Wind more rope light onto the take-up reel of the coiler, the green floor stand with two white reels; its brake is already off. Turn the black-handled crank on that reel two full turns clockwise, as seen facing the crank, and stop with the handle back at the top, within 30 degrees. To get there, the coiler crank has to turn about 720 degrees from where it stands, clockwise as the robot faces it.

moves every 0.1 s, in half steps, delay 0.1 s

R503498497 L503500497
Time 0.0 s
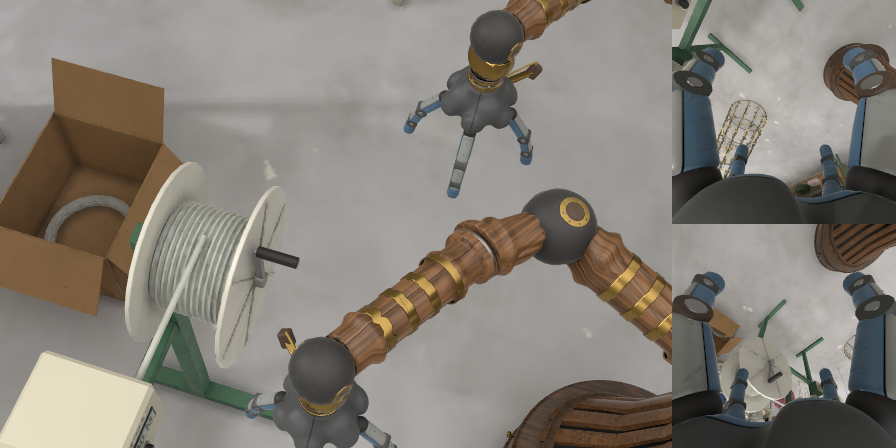C562 R565818468500600500469500405195t500390679i609500679m500609679r391500679e649761529 L498816333500600500531500595196t500610679i610500679m500390679r390500679e584760391

R503502497 L503504497
R501514497e492518497 L501514497e493518494
R501528497e492534497 L501528497e493534494
R501540497e492546497 L500540496e493546494
R500548496e493550498 L500550496e494552496
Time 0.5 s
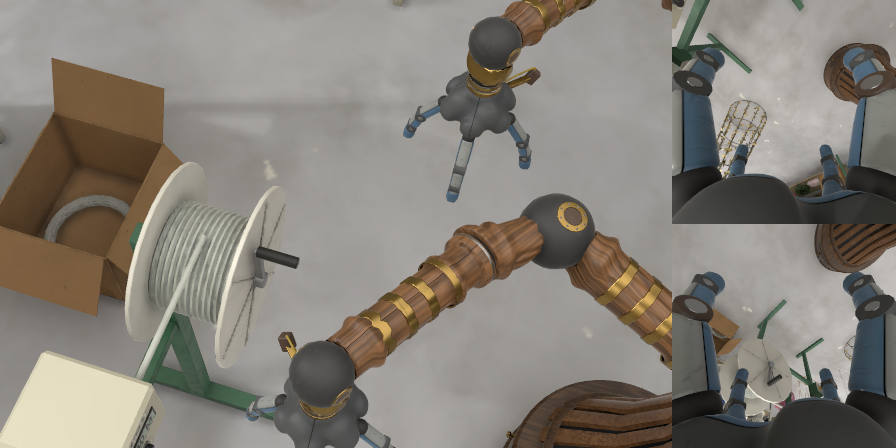C562 R565823468500600500469500405195t500390679i609500679m500609679r391500679e649764529 L498821333500600500531500595196t500610679i610500679m500390679r390500679e584764391

R502546495e493548498 L503546497e494550496
R503540497e493546498 L503542497e494546496
R503534497e493542498 L503536497e494540496
R503528497e492536497 L503530497e493536494
R503530497e494536496 L503530497e495536493
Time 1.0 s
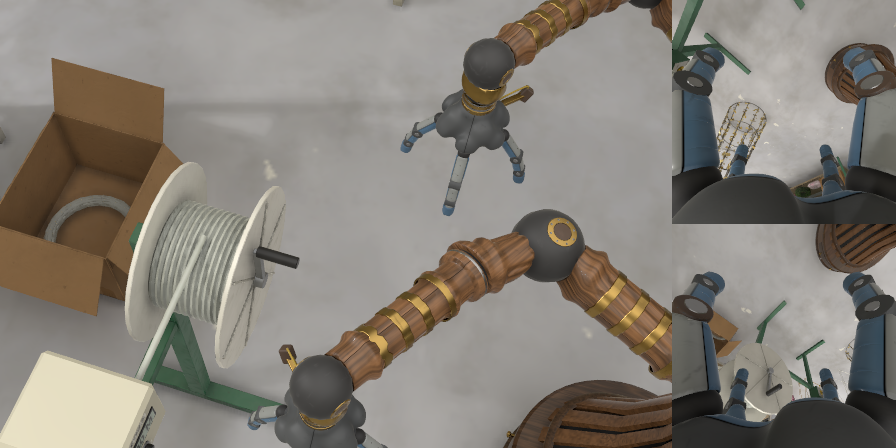C562 R565835468500600500469500405195t500390679i609500679m500609679r391500679e649776529 L498833333500600500531500595196t500610679i610500679m500390679r390500679e584776392

R501538497e494542496 L500540496e493544494
R501540497e492544497 L501540497e493546494
R500538496e492544497 L501538497e494544496
R500534496e492542497 L503536497e494542496
R503524497e494534496 L503526497e495536493
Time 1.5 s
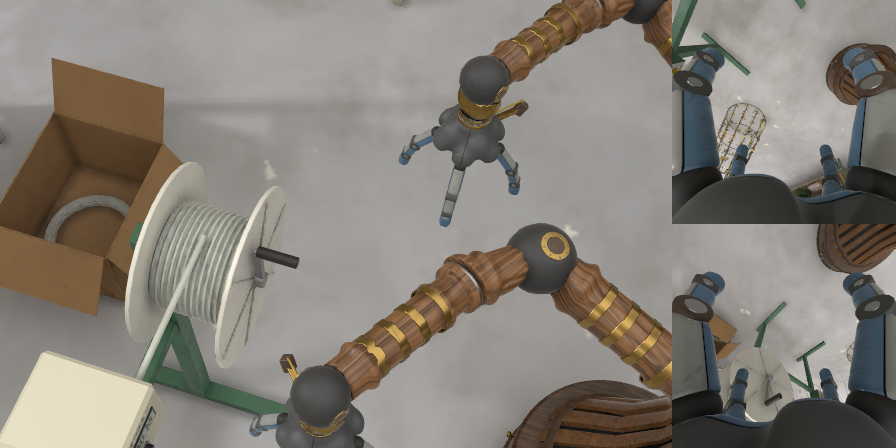C562 R565846468500600500469500405195t500390679i609500679m500609679r391500679e649787529 L498844333500600500531500595196t500610679i610500679m500390679r390500679e584786391

R503510497e494522496 L503512497e495522491
hold
hold
hold
hold
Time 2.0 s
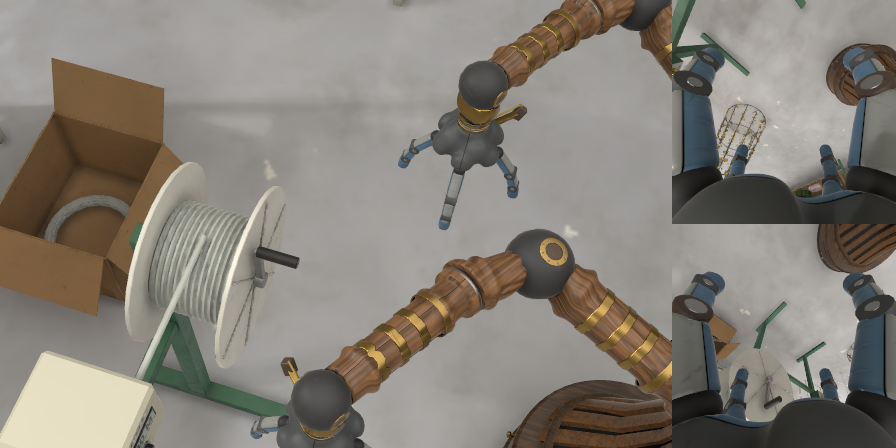C562 R565848468500600500469500405195t500390679i609500679m500609679r391500679e649791529 L498846333500600500531500595196t500610679i610500679m500390679r390500679e584790391

R495502491498504501500t500502500i499500500m500499500r501500500
R488506485495508504500t500505500i495500500m500495500r505500500
R479510478491510505500
R472510472490512508500t500504500i496500500m500496500r504500500
R466512468488516509500t500503500i496500500m500496500r504500500
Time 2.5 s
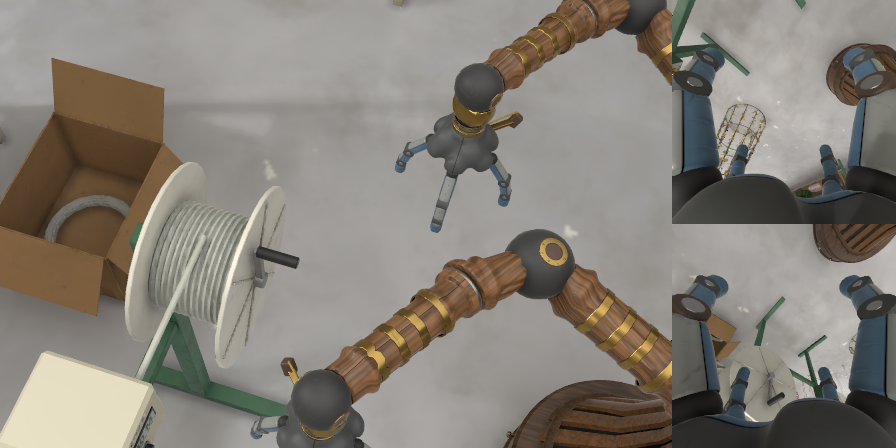C562 R561850465497600495464494407190t500395679i604500679m500604679r396500679e648793529 L498846333500600500531500595196t500610679i610500679m500390679r390500679e584790391

R463516465485520510500t500503500i496500500m500496500r504500500e483528496
R462518463485520510500t500502500i496500500m500496500r504500500e486528497
R463516465485520510500t500503500i496500500m500496500r504500500
R462516463485520512500t500503500i496500500m500496500r504500500
R462516463485520512500t500503500i496500500m500496500r504500500
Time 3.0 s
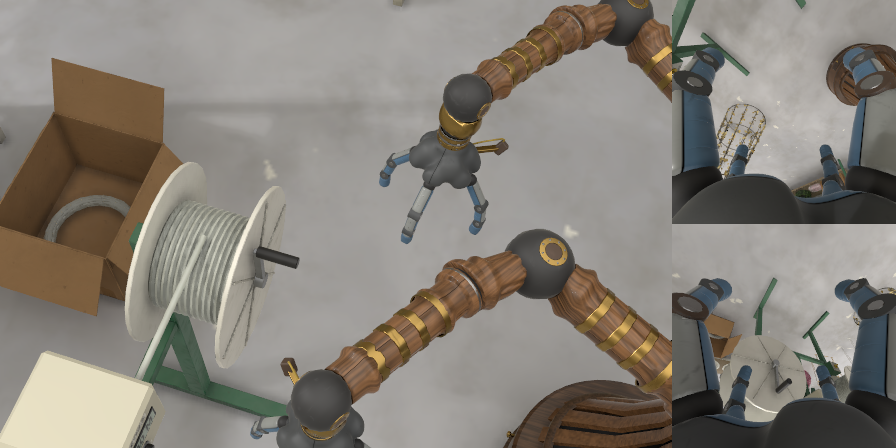C562 R550854455487598483448479417178t500400679i598500679m500598679r402500679e644800528 L498847333500600500531500595196t500610679i610500679m500390679r390500679e584790391

R462516463485518512500t500503500i497500500m500497500r503500500
R461516464485518510500t500503500i497500500m500497500r503500500e485534493
R461516465485520510500t500503500i496500500m500496500r504500500e487534494
R463518465485520512500t500503500e490536495
R462518463485520512500t500503500i496500500m500496500r504500500e486538492
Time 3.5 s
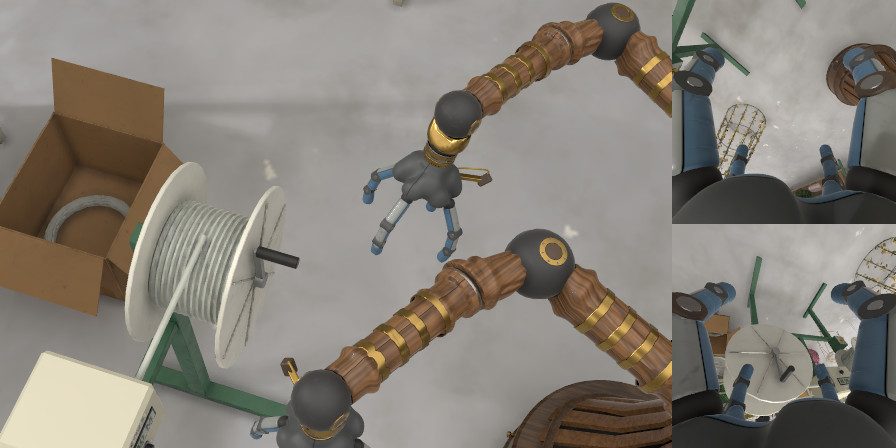C562 R538859446474593473437463432167t500405679i592500679m500592679r408500679e640809526 L498846333500600500531500595196t500610679i610500679m500390679r390500679e584790391

R461518464483520513500t500503500i496500500m500496500r504500500e486538492
R461518465483520513500t500503500 L501498497
R461518465485520510500t500503500i496500500m500496500r504500500
R461518465485520510500t500504500i496500500m500496500r504500500
R461520465485520512500i496500500m500496500r504500500
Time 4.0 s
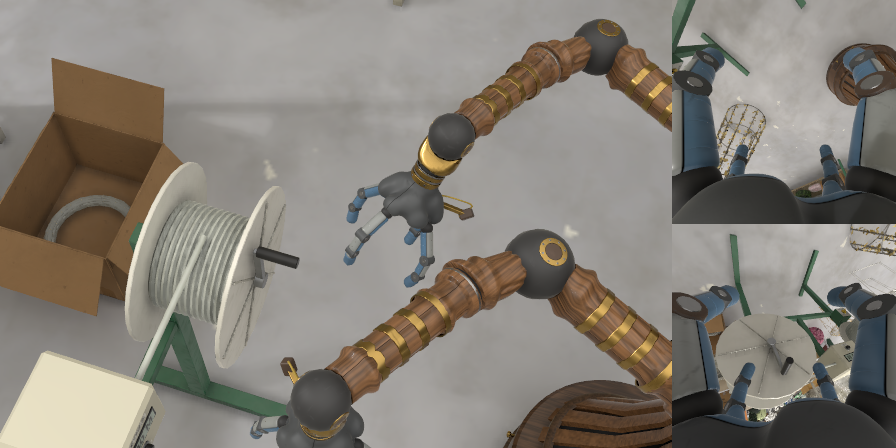C562 R527864436460585466430448452157t500410679i587500679m500587679r413500679e637817524 L498846333500600500531500595196t500610679i610500679m500390679r390500679e584790391

R462520467485520512500t500504500i496500500m500496500r504500500
R461520465485520512500t500503500i496500500m500496500r504500500e483536483
R461520465485520512500t500503500i496500500m500496500r504500500
R462520467485518512500t500503500i496500500m500496500r504500500
R461522470487516511500t500504500i496500500m500496500r504500500
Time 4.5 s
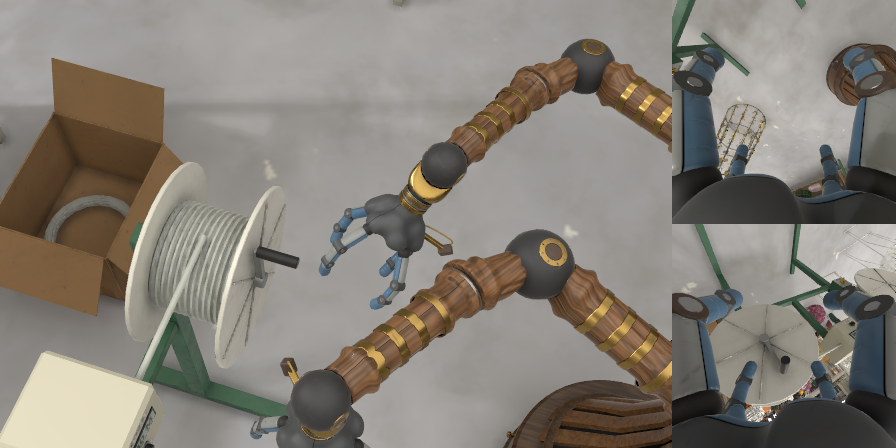C562 R515870427446576464428436474146t500416679i581500679m500581679r418500679e633827520 L498846333500600500531500595196t500610679i610500679m500390679r390500679e584791391

R460524472490516508500t500504500i496500500m500496500r504500500
R464522477493510505500t500504500i496500500m500496500r504500500
R470518482t500503500i495500500m500495500r505500500
R479514491t500503500m500495500r505500500
R485510495t500503500i495500500m500495500r505500500e489500489
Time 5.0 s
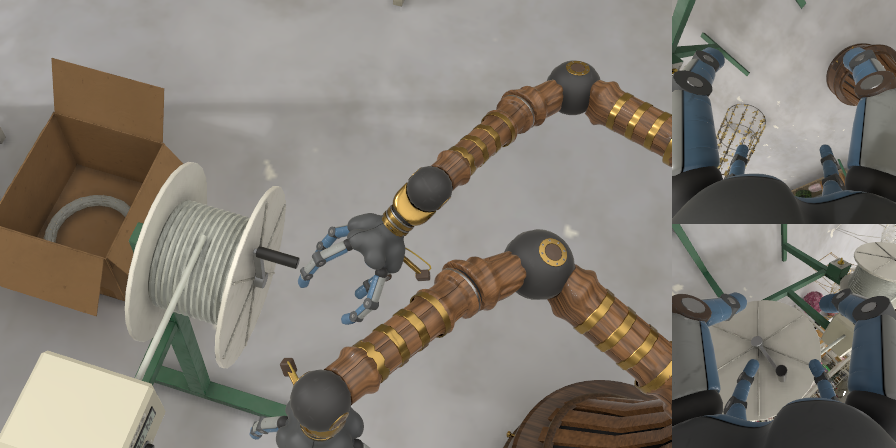C562 R504876421440571464429432484135t500421679i575500679m500575679r425500679e627836514 L498847333500600500531500595196t500610679i610500679m500390679r390500679e584790391

R493506498t500504500i495500500m500495500r505500500e493500492
Rt500504500i495500500m500495500r505500500
Rt500505500i495500500m500495500r505500500
Rt500504500i495500500m500495500r505500500
Rt500504500i495500500m500495500r505500500
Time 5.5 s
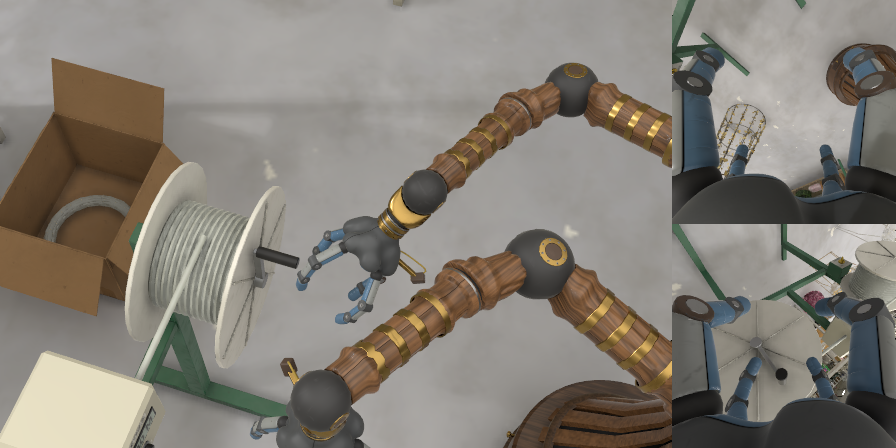C562 R503878421439571464429431484123t500427679i569500679m500569679r431500679e626836512 L498846333500600500531500595196t500610679i610500679m500390679r390500679e584790391

Rt500505500i495500500m500495500r505500500
R504496499t500505500i495500500m500495500r505500500
Rt500505500i495500500m500495500r505500500
R503496497t500505500i495500500m500495500r505500500
R503498497t500505500i494500500m500494500r506500500
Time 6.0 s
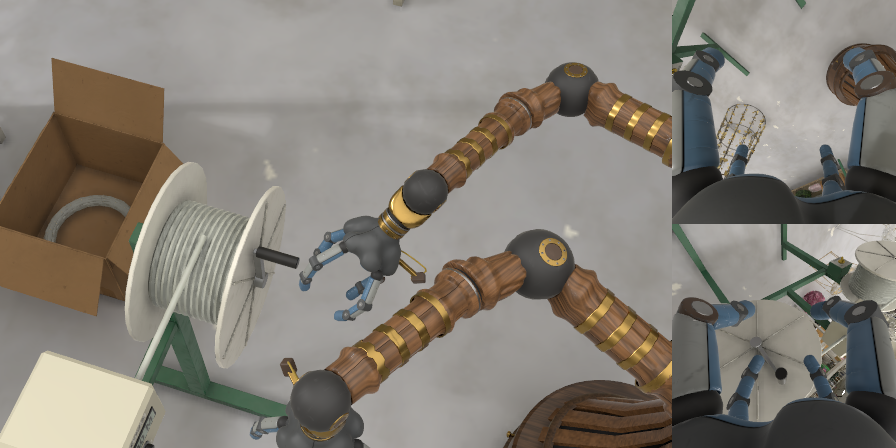C562 R503877421439571464429431484107t500435679i561500679m500561679r439500679e626836513 L498846333500600500531500595196t500610679i610500679m500390679r390500679e584790391

Rt500505500i494500500m500494500r506500500
Rt500505500i494500500m500494500r506500500
Rt500506500i494500500m500494500r506500500
Rt500506500i494500500m500494500r506500500
Rt500506500i494500500m500494500r506500500
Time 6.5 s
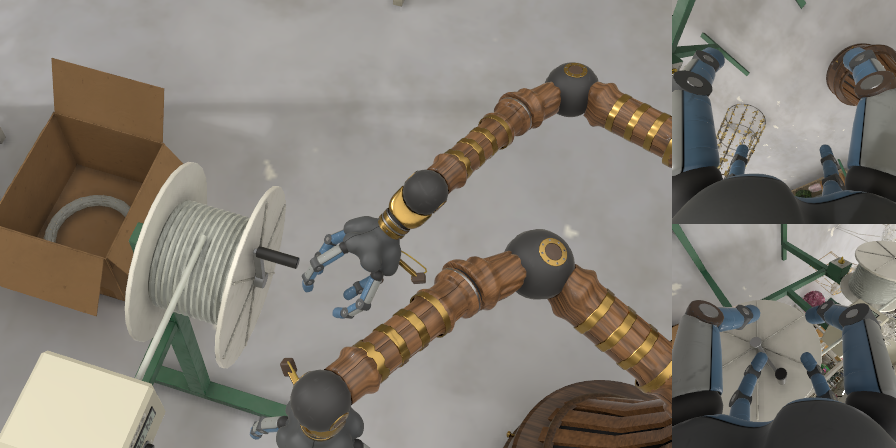C562 R503877421439571464429431484090t500443679i553500679m500552679r448500679e626836512 L498846333500600500531500595196t500610679i610500679m500390679r390500679e584790391

Rt500506500i494500500m500494500r506500500
Rt500506500i494500500m500494500r506500500
R497500499t500506500i494500500m500494500r506500500
R489508498t500506500i494500500m500494500r506500500
R477514496t500506500i494500500m500494500r506500500
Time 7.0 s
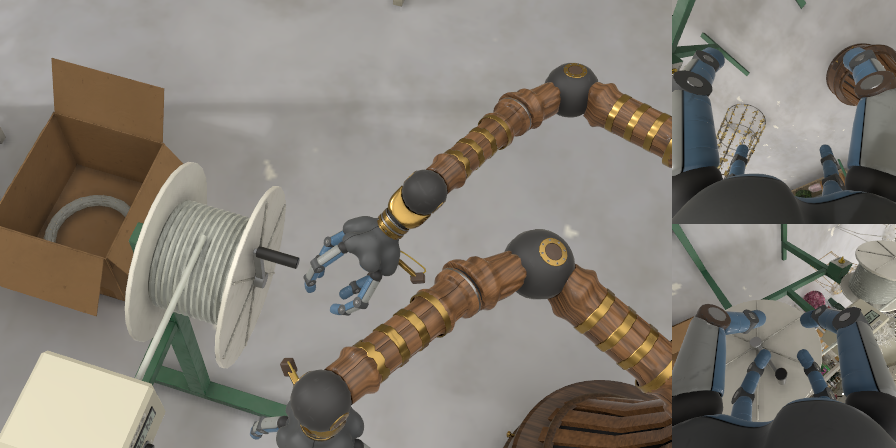C562 R502878421439571464429431484071t500453679i544500679m500543679r457500679e626836512 L498846333500600500531500595196t500610679i610500679m500390679r390500679e584790391

R467516497t500506500i494500500m500494500r506500500
R460516500t500506500i494500500m500494500r506500500
R458514503t500506500i494500500m500494500r506500500e477502474
R459510505t500506500i494500500m500494500r506500500e475496473
R458506507t500506500i494500500m500494500r506500500
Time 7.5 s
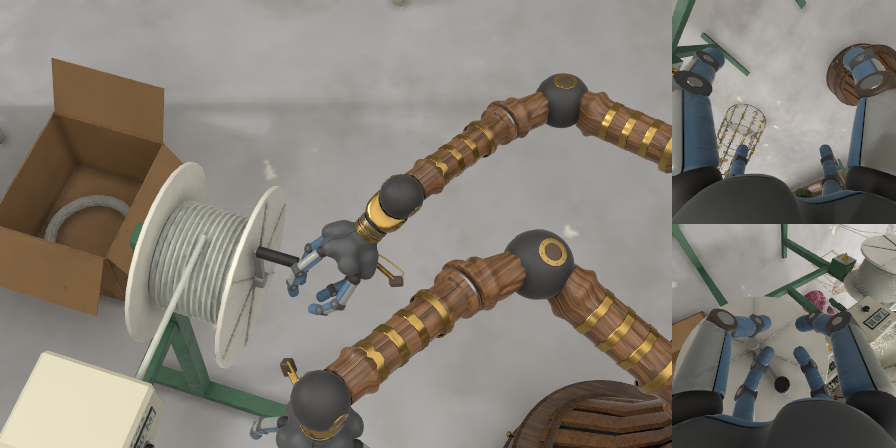C562 R491883422440571464429431484053t500463679i535500679m500535679r465500679e621838507 L498847333500600500531500595196t500610679i610500679m500390679r390500679e584790391

R459504509t500506500i494500500m500494500r506500500
R457504512t500506500i494500500m500494500r506500500
R459502511t500506499i494500499m500494499r506500499
R465500509t500506499i494500499m500494499r506500499
R473498508t500505500i494500500m500494500r506500500
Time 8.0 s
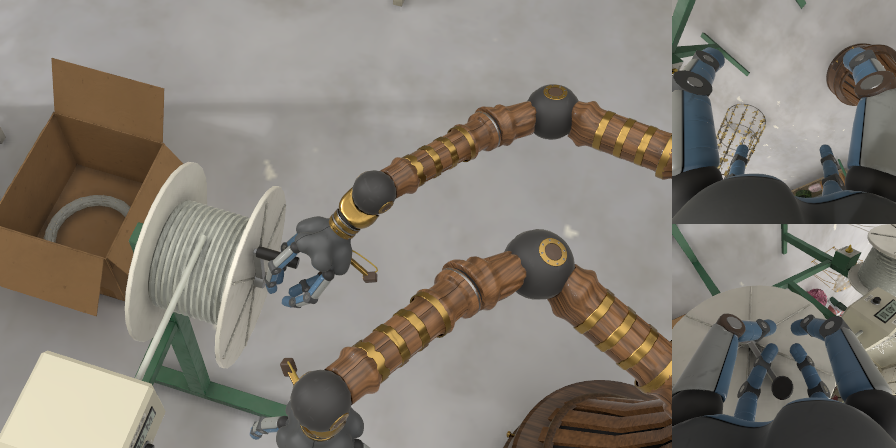C562 R479884425440571463429432484034t500472679i526500679m500526679r474500679e615838499 L498847333500600500531500595196t500610679i610500679m500390679r390500679e584790391

R482498504t500504500i495500500m500495500r505500500
R491496504t500504500i495500500m500495500r505500500e488496485
R496496501t500505500i494500500m500494500r506500500e491498488
Ri495500500m500495500r505500500e495500491
Rt500505501i494500500m500494500r506500500
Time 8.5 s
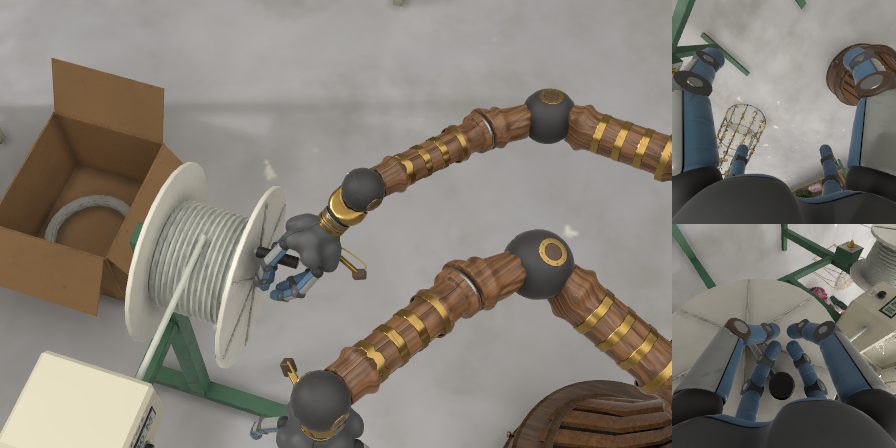C562 R475884426439571464429431484021t500479679i519500679m500519679r481500679e613837496 L498846333500600500531500595196t500610679i610500679m500390679r390500679e584790391

Rt500505500i494500499m500494499r506500499
Rt500505500i494500500m500494500r506500500
Rt500506500i494500500m500494500r506500500
Rt500505500i494500500m500494500r506500500
Rt500506500i494500499m500493499r506500499
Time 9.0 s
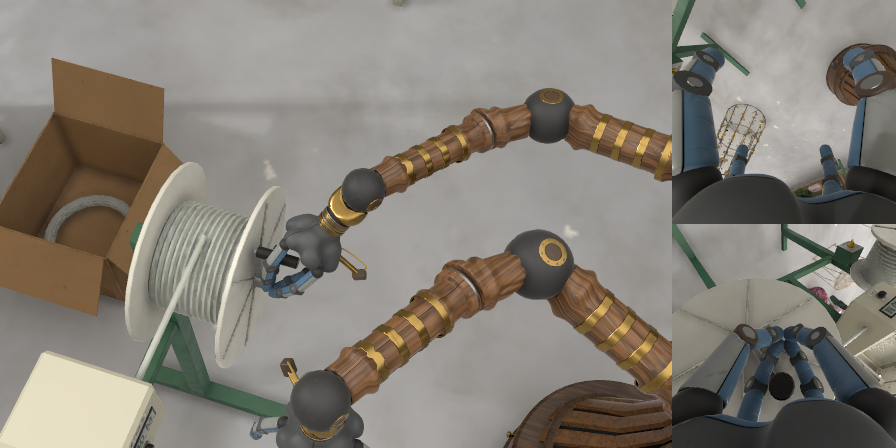C562 R475884426439571464429431484006t500487680i512500680m500512681r488500681e613837496 L498847333500600500531500595196t500610679i610500679m500390679r390500679e584790391

R505500509t500507499i494500498m500494498
R513502529t500506497i490500495m500490495r510500495
R520510554t500507496
R527522577t500507496i489500495m500489495r511500495e532520535
R531542593i488500496m498486496r511499497e543532539
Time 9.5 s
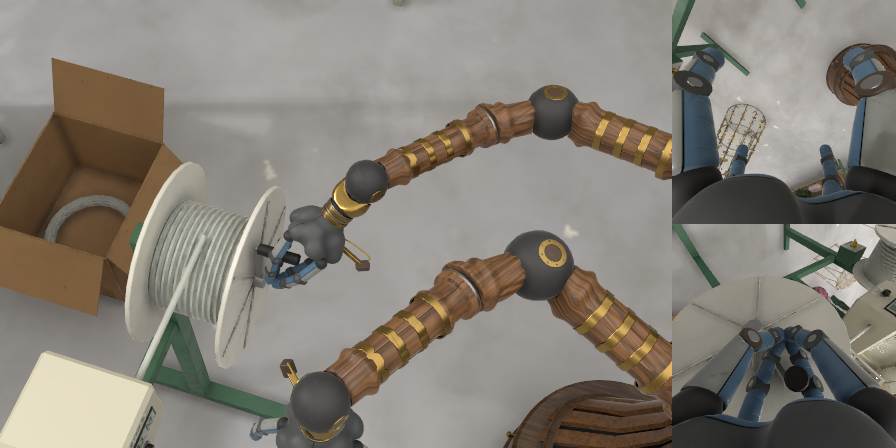C562 R477885433439571464429431484004t500489680i511500681m502513682r490501681e615838500 L498847332500600500531500595196t500610679i610500679m500390679r390500679e584790391

R532564595e545546534 L503498503
R530582585t500506496i489499496e541556523 L502500506
R523594566498500501500m498487494r510500495e533560509 L502498499
R516602543t500507496e521560494
R510608522e509560479 L502498495
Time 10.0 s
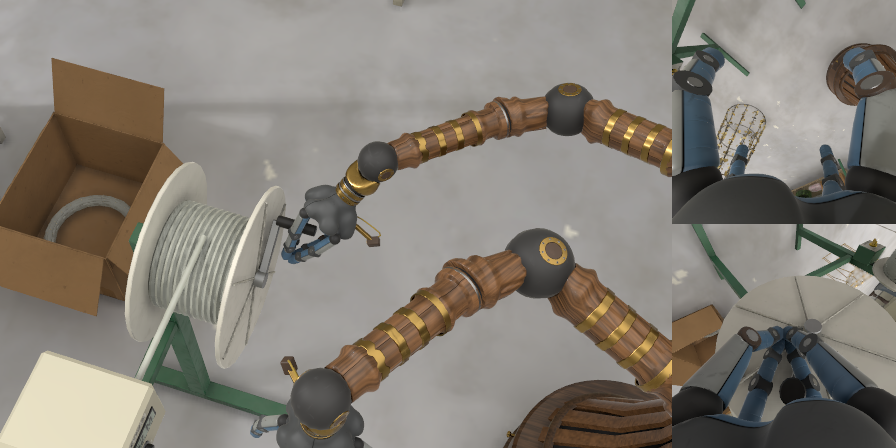C562 R484905455439571464429431484005t500487681i510498683m501511684r491500683e627848509 L498846334500600500531500595196t500610679i610500679m500390679r390500679e584790391

R505610502i490501495e498560467
R498610484t500507496m498489494e489556453 L501500497
R491604465e478550442
R486598445i491502495r509500496e469544430
R478590419i493502493m498491493r508500494e456536416
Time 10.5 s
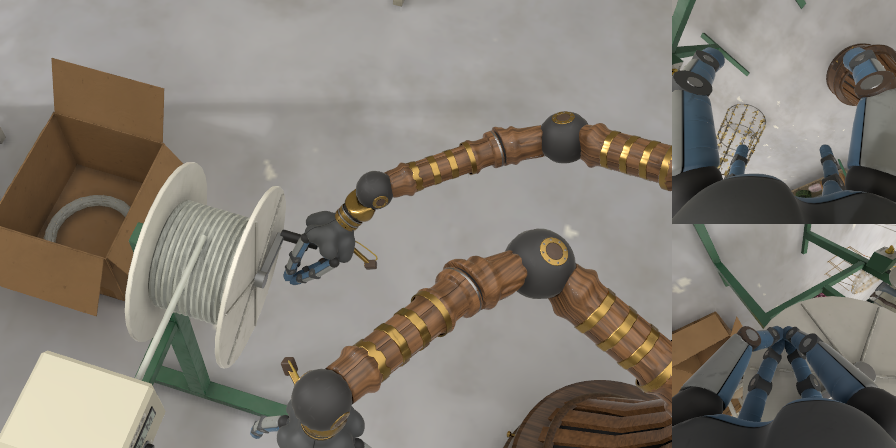C562 R484931454439570464430431484005t500487681i510498683m501511683r491500683e628863502 L498846333500600500531500595196t500610679i610500679m500390679r390500679e584790391

R470570402m498492493r507500493e446522409
R467548391t500506496i493502494e442510404
R468528386r507500495e442500404
R469504390i491501498m498489497r509500498e446490409
R467472384i492501498e443474412
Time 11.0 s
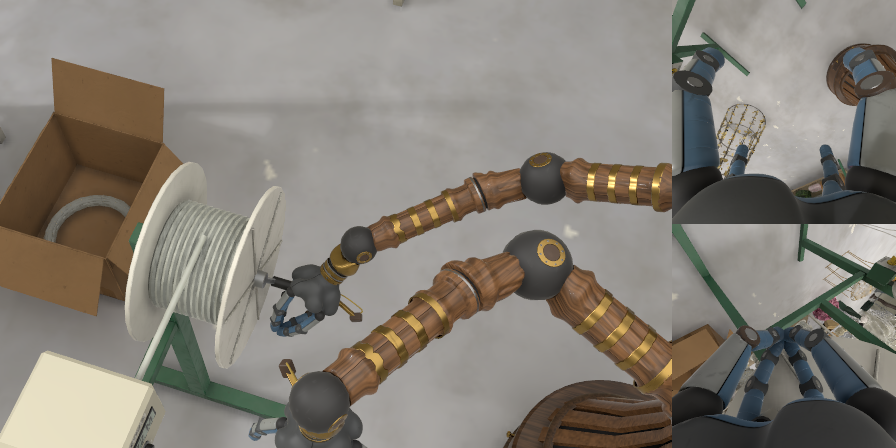C562 R476951428439570462429431486004t500488680i510500680m499511681r489499681e617870481 L497847333500600500531500595196t500610679i610500679m500390679r390500679e584790391

R464440383m499490497e441454417
R466410382e438436425
R471388395e438422438
R479392416t500506496m500492496e446424448
R484400446i494501494m500493494r508503494e459434466 L499502503
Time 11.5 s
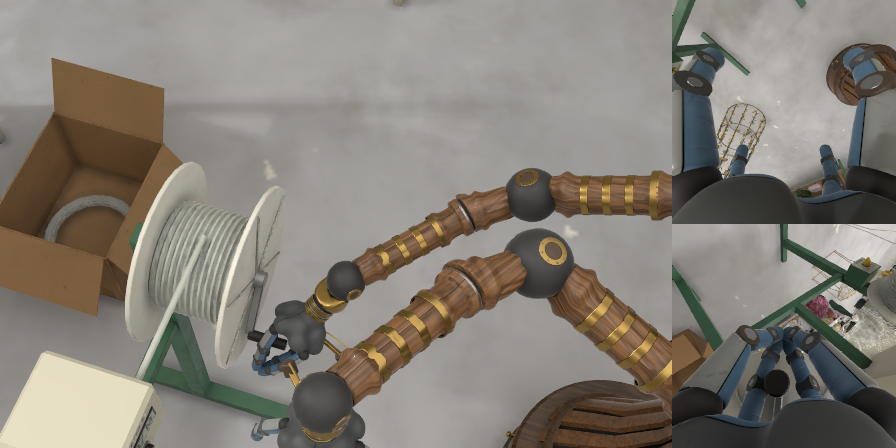C562 R467935401438568461430430486004t500487680i510499682m498510683r489498683e607863466 L499846332500600500530500595196t500610679i610500679m500390679r390500679e584790391

R489398472m500494493r507502493e473442491
R498390494i494501495m500494494e484446515
R504382511i492501498m500492498r509502497e492446531
R512380527t500504498r509502498e498448541
R521388539e506454549
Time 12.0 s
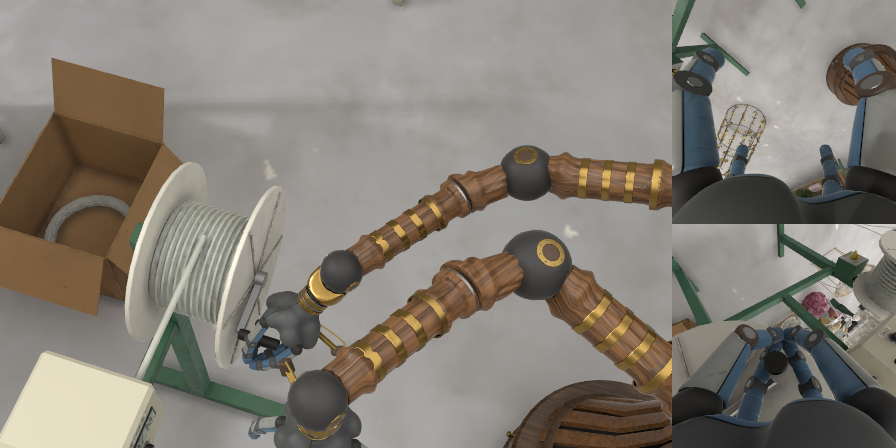C562 R465908398439571464429431485004t500487679i510500681m498511682r488497682e601847469 L497847333500600500531500595196t500610679i610500679m500390679r390500679e584790391

R526402557m500492496r510503496e515462556 L506496498
R529420577i493501496e524474564
R532440595e533482571
R536462608e540494573
R540488624r507500496e549510573
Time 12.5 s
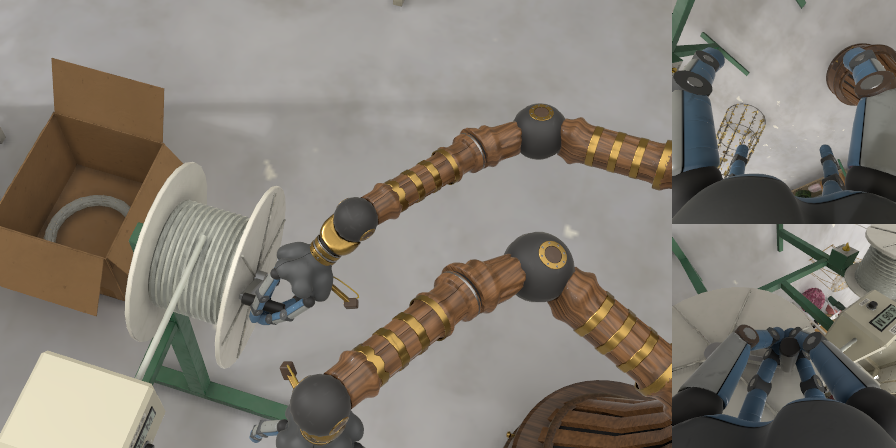C562 R471885414439570464430430483011t500488678i510503681m506519685r491501682e607836487 L498847332500600500531500595196t500610679i610500679m500390679r390500679e584790391

R543518636e555524571
R541552638e559538565 L502500510
R537566627m489479492r506499497e556552552
R530570598t500502498e547554534
R525576566i496500496m498490493r504500495e533552515
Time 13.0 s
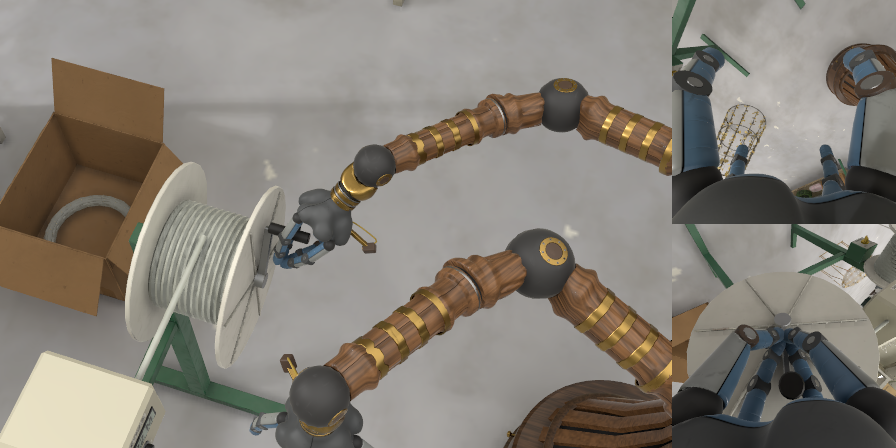C562 R481892447439571465429431484006t500488679i508501681m500513684r490500682e622841506 L497847335500600500531500595196t500610679i610500679m500390679r390500679e584791392

R519586540e523554500 L505496485
R514598525t500503498m498491493e514558486 L505498490
R509606514i495500498m499489496r507500498e505558474 L502500495
R505616507i495500499e500558466 L501500502
R499612492t500502499e488556456 L499500509
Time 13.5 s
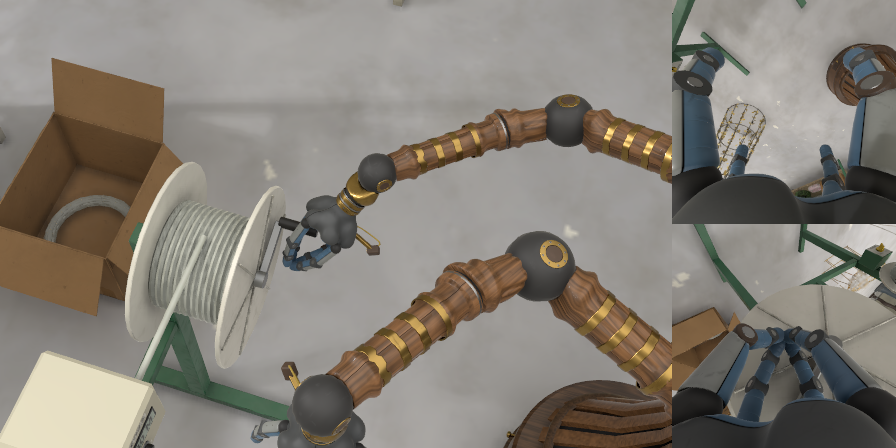C562 R484918455439571464429431483006t500488678i509501680m499514683r490500681e628855507 L498846332500600500530500595196t500610679i610500679m500390679r390500679e584790391

R491610465m498489495e480552441
R482598441e466544427
R477584417i497500496m498492493r505501495e456532416 L502500493
R472564402e446520409 L501500491
R467544391e442508402
